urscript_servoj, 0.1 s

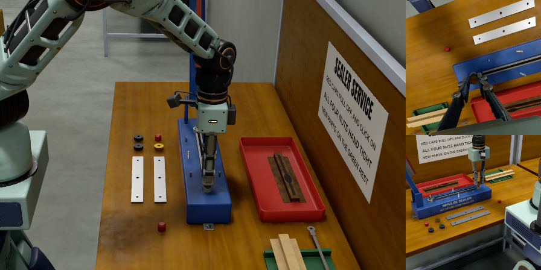R joints 35 37 56 114 -40 51 -135, 462 67 105, 0 -1 -100, 3 100 -1, 23. Torso joints 384. Base. Camera 324 -1057 806, 9 88 -47, 100 -9 4
servoj([0.6166, 0.6459, 0.9831, 1.9879, -0.7041, 0.8973, -2.3642])
rq_move(213)
set_torso([0.384])
set_base([0.000, 0.000, 0.0000])

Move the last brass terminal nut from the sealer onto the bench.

servoj([0.6237, 0.6361, 0.9916, 1.9850, -0.6937, 0.9043, -2.3646])
rq_move(255)
set_base([0.000, 0.000, 0.0001])
